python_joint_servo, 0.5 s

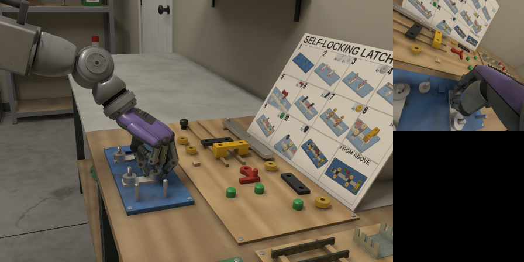R joints -62 71 51 -26 -41 44, 367 521 25, 0 0 -100, 83 56 0, 18, tips 14 31 122, 23 65 123, 6 63 123, -8 29 64, -17 31 57. Torso joints 705. Base. Camera 907 59 376, -64 68 -35, 72 69 3
arm.servo_j([-1.088, 1.240, 0.051, -0.457, -0.708, 0.767])
arm.gripper.move(0.018)
arm.move_thumb(0.014, 0.031, 0.122)
arm.move_index(0.023, 0.065, 0.123)
arm.move_middle(0.006, 0.063, 0.123)
arm.move_ring(-0.008, 0.029, 0.064)
arm.move_little(-0.017, 0.031, 0.057)
torso.move(0.705)
base.move(0.000, 0.000, 0.000)

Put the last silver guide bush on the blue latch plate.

arm.servo_j([-1.088, 1.261, 0.047, -0.448, -0.725, 0.755])
arm.gripper.move(0.021)
arm.move_thumb(0.014, 0.030, 0.122)
arm.move_middle(0.006, 0.065, 0.123)
arm.move_little(-0.018, 0.031, 0.056)
